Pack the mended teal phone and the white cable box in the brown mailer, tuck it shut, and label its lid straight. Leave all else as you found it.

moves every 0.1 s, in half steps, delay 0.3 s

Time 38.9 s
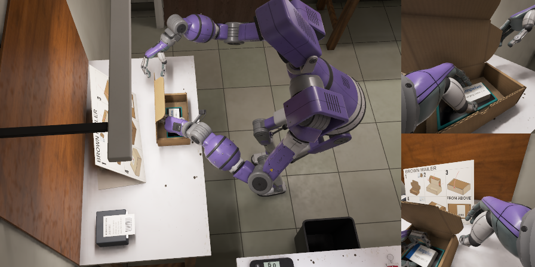C564 R468868498506576436400500492040t515519624i521575625m504574625r488575622e553866552 L487894459495581558599512492040t517481624i524425625m507427625r490457556e573873385

R553506481i500499500
R550506471
R538504457i500497500
R527504448i501496499
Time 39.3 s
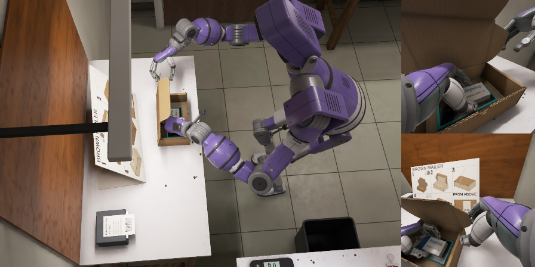C564 R478869494505577436400500492041t515519624i521576626m504575625r488575622e558870553 L487894459495581558599512492040t516481624i524425625m507427625r490457556e573873385

R513502451i501495499
R503502460
R498500477i501497500
hold
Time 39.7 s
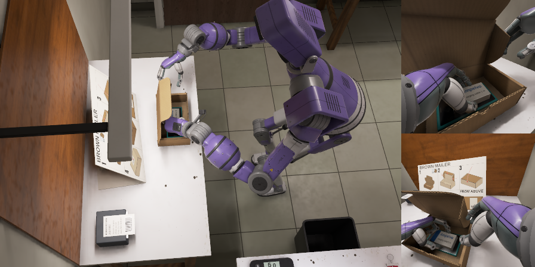C564 R485870486505576436400500492041t515519624i520576625m504575625r488575622e562874552 L487894459495581558599512492040t516481624i524425625m507427625r490457556e573873384

R499500498500500500500i501500501
Ri500502501
hold
R499502513i500503500
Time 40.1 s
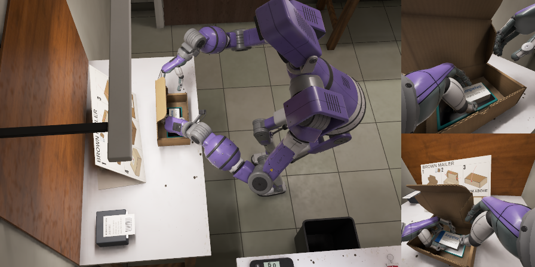C564 R486870482505576436400500492038t515519624i521571625m504575625r488575622e561874550 L487894459495581558599512492040t516481624i524425625m507427625r490457556e573873385

R502500526
R501500539i500503500
R502498543m500499500r500499500 L502508499
R505500548503500500500 Lt495490498i500507499
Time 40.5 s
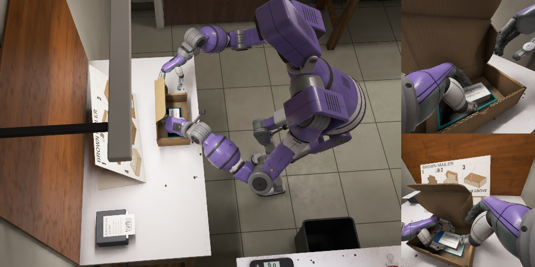C564 R486870484505576436400500492039t515519624i521572625m504575625r488575622e561874550 L487894459495581558599512492040t516481624i524425625m507427625r490457556e573873385

R510498545t500502500i500498500m500498500r500498500 L500506500t496492499i500505500m500504499
R534500522507500502500t500506500i500497500r500498500 L500504500t499497500i500502500m500501500
R557504493508500504500t501513498i500493499m500497499r500497500 L502502499t500501500i500499500m500499500
R568506475511500505500t500501500i500498500m500498500 L502496499t500501500i500499500m500499500
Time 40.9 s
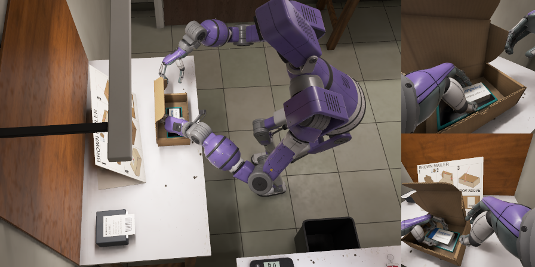C564 R487869493505577436400500492040t515519624i521575625m504574625r488574622e564873556 L487894459495581558599512492041t516482624i525425625m507427625r490457556e573873384

R567506466511500505500t500504499i500497500m500498500r500496500 L502486499t500499500m500501500
R562506459511500505500t500510498i500494499m500496500 L500454500t500500499m500500499
R555506453511500505500t499501500i500496500m500496500r500496500 L500424497t500503500i500497500m500496500
R543510441511500505500t500501500m500499500 L509408486t499506500i499495500m500492500r500502504
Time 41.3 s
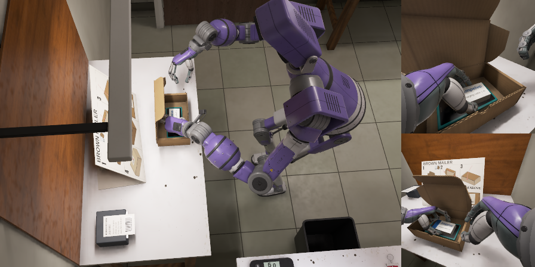C564 R498870492502581441400497492028t516527624i521570625m504571625r488571622e570875560 L487894459495582557599511492044t516483624i525423626m507426625r490457556e573873384

R530512433511500505500t500506498i500495499m500497499r500497500 L520410473t499503501i499497500m500495501r500501505
R517510428511500505500t500499501i500498500m500497500 L530410470502500499500t499502500m499497500r500501505e496462461
R504510430511500505500t500504500i500497500m500498500r500496500 L538408474502498496500t499499500m499500500r500501505
R490510433511502505500t500495502i500502501m500500501r500498500 L540404480502498496500r500501505
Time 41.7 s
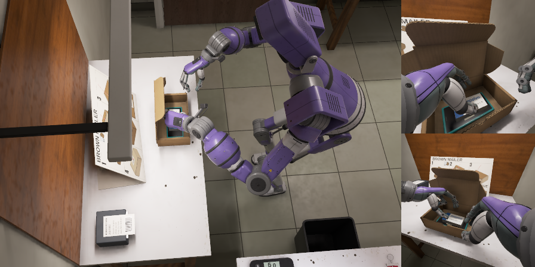C564 R509872480498586448400493493020t515531623i521565625m504568625r488567622e572879554 L489876456495582557599512492053t516488625i524419626m507420625r490458559e570868381

R480510435512502506500t500501501i500497501m500496501r500496500 L540400483502496496500t500498500r500502505
R465508442512500506500 L540398483t500494500i500502500m500502500r500501502
R451508449511500505500t500503500i500496500m500495500r500496500 L541396485503498498500t500499500r500501501
R443512460511500505500t500505499i500496499m500498499r500498500 L539396482502498496500t500496500i500502500
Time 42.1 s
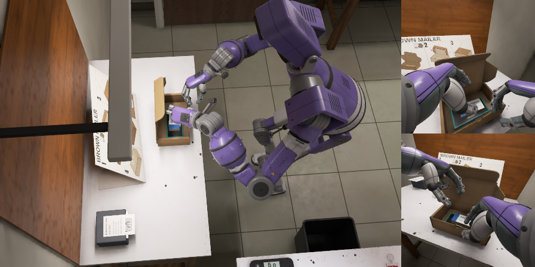C564 R508874468495589454401491493017t515532624i521564625m504566625r488564622e567880545 L497859452495581558599510494052t515487625i524419626m506419625r490459564e569862375

R445514469508500504500t501512497i500493498m500497499r500498500 L531402472504496495500t500501500m500501500
R451520477506500505500t499500500i500499500m500499500 L516414451504496495500
R460524482505502504500t500505498i500496499m500497499 L497436428504496495500t500500499i500501500
R472532489t499495502i500503501m500499501 L475468412502496496500t500500499m500501500
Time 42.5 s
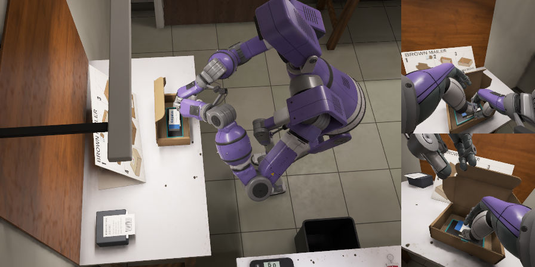C564 R498876458492592462401488492009t515535624i521559625m504561625r488560622e558878534 L505838448495580559600509497047t515483625i524421626m506421625r490460566e564853372

R482536493t500502500i500499500m500499500 L460500408503496498500t500499500i500502500m500502500
R492538499t501506498i500497499m500498499 L446530416503496498500t500496500i500502500
R496532501t500497501i500501501m501500500 L442552431503496498500t500499501
R497528500m500501500 L441574449502494496500t500497500i500503500m500502500
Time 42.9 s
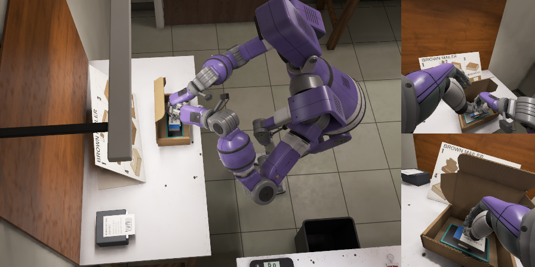C564 R491882455490593465401487492004t515538623i521557625m504558625r488559622e555877529 L503827433495579561600506501046t515484624i524422626m506422625r490460566e565845366

R497524500m500501501 L441586464t500501500i500501500m500499500
R500520500i500501500 L442590475502496499500m500501500
R501516502 L443594480502496499500t500501500i500501500m500499500
R501514502 L443596480502494496500t500499500i500501500m500502500
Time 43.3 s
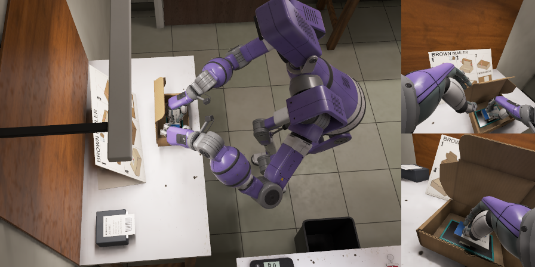C564 R489888454490593465401487492006t515536624i521558626m504558625r488559622e558879529 L491839420495578563600503504042t515481624i524425626m506424625r490460566e571848364

L443594480
L450580482502496499500t500496500i500502500
Rr499501501 L462558486502496499500t500499500i500500499
L478534494
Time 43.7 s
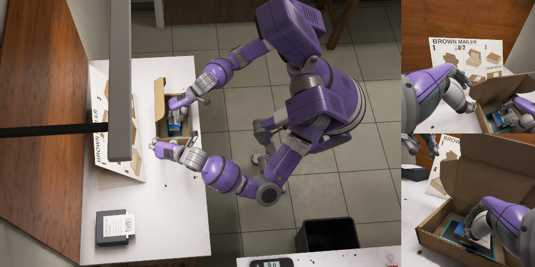C564 R489890454489593465401485492008t515535625i521558626m504558625r488558621e559880530 L480858415496577564600501506041t515482624i524426626m506425625r490460566e571855368

Rr499502502 L492512499i500499500
Rr499502502 L498502501
hold
L500500503
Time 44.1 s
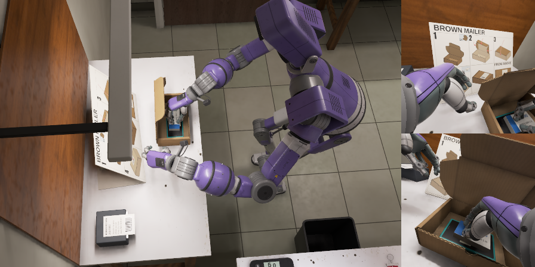C564 R489890454489593465401485492008t515535625i521558626m504558625r488558621e559880530 L473868412495576565600500508039t515480624i524426625m506426625r490460566e569858372

Rr499502502 L502500516
L505500531
L516500538
Rr498503502 L526500538
L536502526
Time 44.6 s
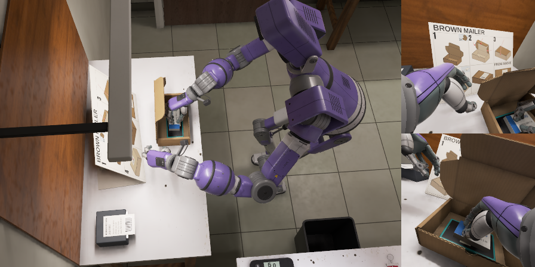C564 R489889454489593465401485492008t515535625i521558626m504558625r488558621e559880530 L473868413495576565600500508039t515480624i524426625m506426625r490460566e569859372

L542502514
R501514502500500497500 L545504511500500500500
Rr499504502 L544504520
L540504530
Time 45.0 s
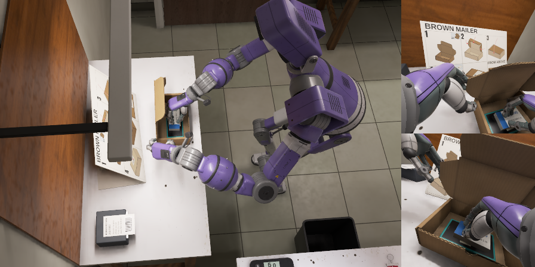C564 R489889454489593465401485492008t515535625i521558626m504558625r487558621e559880530 L478868421495576564600500508040t515480624i524426625m506426625r490460566e572861372

L531504539
Rr500505503 L520504547i500504499
Rr500506503 L509502550
L501502542i501504499
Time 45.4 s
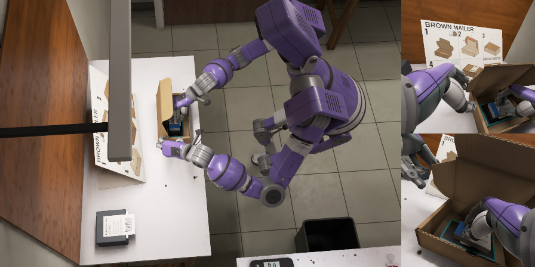C564 R489889454489593465401485492008t515535625i521558626m504558625r487557621e559880530 L487869424494576564600500509041t515480624i523423626m506425625r490460566e578863369

L496500532i501503500
Rr499507503 L494500519
hold
Li501499501
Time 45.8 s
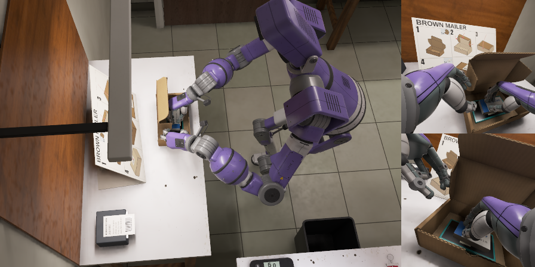C564 R489889455489593465401485492008t515535625i521558626m504558625r488558621e559880530 L490869433494576564600500509039t515480624i523427625m506425625r490460566e578865372

Rr499507503
Rr499508503 L499502496i501498501
L503500480i501498500e510490483
R500508500e498498507 L505500459i500497500
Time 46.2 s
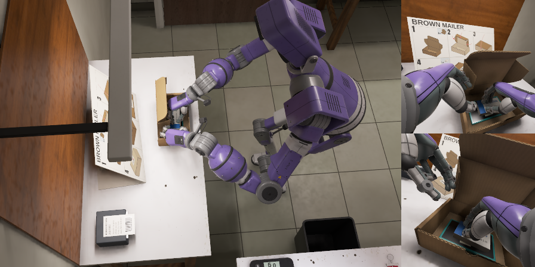C564 R489889455489593465401485492008t515535625i521558626m504558625r488558621e559880530 L490869435495576564600500508038t515480624i524428625m506425625r490460566e576866373

R500488500 L503500436
R500460500 L495496422500502500500i500497500
R506432508r499501500 L486488433500510503500i500499500
R514418519499498498500t500499500i500502500m500501500r500497498 L475482456498518507500i500501500
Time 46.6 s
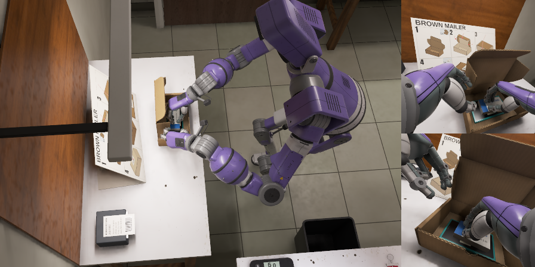C564 R489889455489593465401485492008t515535625i521558626m504558625r488559621e559880530 L490869431495576564600500508039t515480624i524427625m506425625r490460566e578864370

R527414530496494498500r501495498 L464478484495528511500
R538414532494490499500t500498500i500502500m500502500r501497498 L456474505497532512500
R543414528493488498500t500498500i500502500m500502500r501500499e479476523 L456470518497534512500
R545410524492486496500t500498500i500502500m500502500e473470517 L457470519495534514500
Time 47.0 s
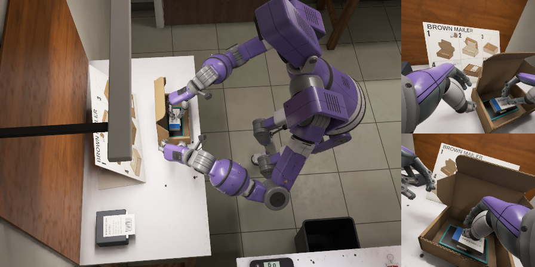C564 R491875457490593464401486492009t515535625i521559625m504559625r487563623e553875531 L487867417498577564600504499040t515480624i524425625m506425625r490460566e577859366

R543410525492486496500t500497500i500503500m500503500r500503500 L463474517497530512500
R541412529493486498500t500498500i500502500 L469482512497522510500
R529414543490482497500t500496500i500504500m500504500r500504500e473458535 L483488507499512506500
R511426559489480495500t500498500i500502500m500502500r500501500e482454560 L495496504500504503500
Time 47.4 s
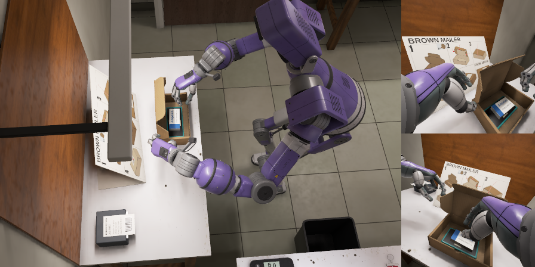C564 R499859462494591459402487485013t515533625i521561625m504561625r488562621e550872534 L479861420506579562597511477039t515480624i524426625m506425625r490460566e567856371

R482450577489482495500t500496500i500504500m500504500r500504500e500468567
R459480582490484497500t500498500i500501500m500502500r500501500
R438508578490484497500t500496500i500504500m500504500r500504500
R425526567490484497500t500498500i500502500m500501500r500501500
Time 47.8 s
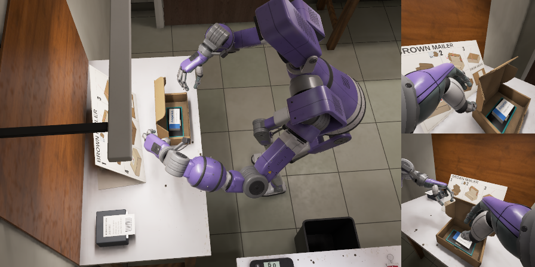C564 R505842471501588453404487474020t515529625i521565625m504564625r488565621e545864541 L475859421509579560593515467039t515480624i524426625m506425625r490460566e561853375

R419544549490486497500t501496500i500505500m500504500r500505500
R417554536492486499500t501499500i500501500m500501500r500502500
R415562525492486499500t500495500i500504500m500505500r500505500
R418560520492488499500t500498500i500501500m500502500r500501500
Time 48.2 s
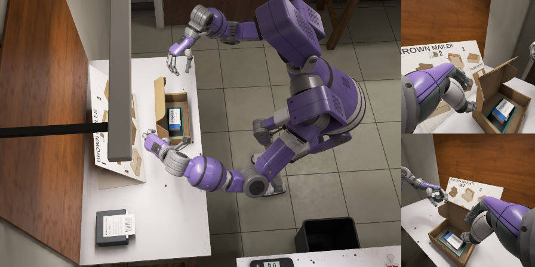C564 R494842486509585448408487464027t514526625i521568625m504568625r488568622e549862550 L475859422508580560593515467039t515480624i524426625m506425625r490460566e561853375

R429554515493490500500t500496500i500504500m500504500r500503500
R444542509496492501500r500502500
R469524505
R488508501500500500500
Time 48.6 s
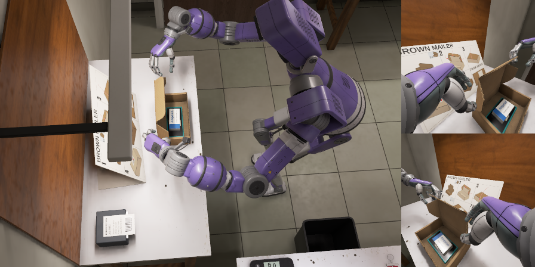C564 R477853492516581444412487455034t515522625i521571626m504572625r488572622e547862549 L475859422508580560593515467039t515480624i524426625m506425625r490460566e561853375

hold
hold
R504498485i500499500m500499500r500499500 L499500513t500499500i500501500m500501500
R506498471 L501500529499500498500t500496500i499503500m500502500
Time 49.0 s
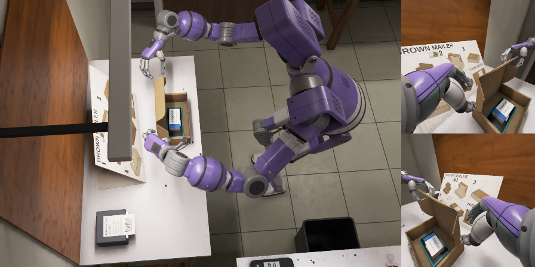C564 R469859493518580442413486452038t515520625i521574626m504574625r488574622e544860546 L475859422508580560593515467039t515480624i524426625m506425625r490460566e561853375

R510498460500498503500 L505500541t500499500i500501500m500501500
R515498457 L507498547498498501500
R521500457500500503500t500501500 L513502545500498503500i500499500
R524504465499500506500i500499500r500499500 L518504539499500506500i500501500
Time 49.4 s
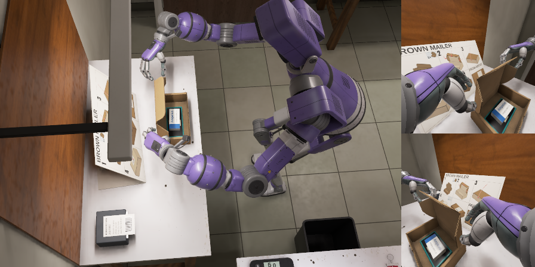C564 R470859490518580443413485452038t515520625i521573625m504573625r488574622e544861545 L475859424509580560593515467038t515479624i524427625m506426625r490460566e561854376

R530514480499500513500t501503500m500499500 L527514527500500510500t501495500i500503500m500502500r500499499
R537524493499500518500 L535522514500500517500t501493499i500504499r500500497
R538530502498500521500 L538530504498500521500t501493499
R537534503497500520500t501503500i500498500 L537536503498500521500t501496499r500500498
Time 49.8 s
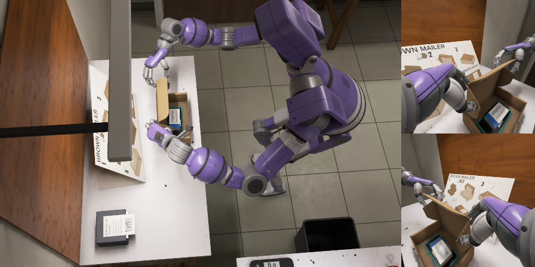C564 R474859482516580443414483452038t514519625i521573626m504573625r488573622e546864542 L478859433507580559593516467038t514480624i524427625m506427625r490460566e561856377

R531538502498500521500 L534540502498502521500t500501500i500501500r500500501
R528542501498500521500t501502499m500501500r500501500 L531542502498502521500t500503501i500499501m500499500r500500502
R526542501498500521500 L527544503498500521500r500500502
R521544502498500521500t501500499i499500499 L523546501499500523500
